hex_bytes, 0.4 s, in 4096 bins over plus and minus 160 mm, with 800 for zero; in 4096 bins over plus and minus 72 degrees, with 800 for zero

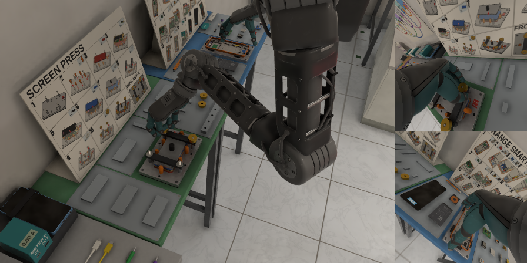R 161 710 1111, 0 100 0, -98 0 21, 96, tips 15 -12 123, 21 106 124, 4 106 125, -13 107 122. L -81 742 702, 1 100 1, 88 -2 47, 29, tips 15 -26 124, 24 -69 126, 6 -69 125, -10 -40 66. Base. Camera 801, 1 73 68, 100 -2 0

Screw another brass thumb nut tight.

80080080080080080000080080080080080080080080080080080080080E7FB8158068035E3CB77FF7C580380184F7FE800859800800800800800800800
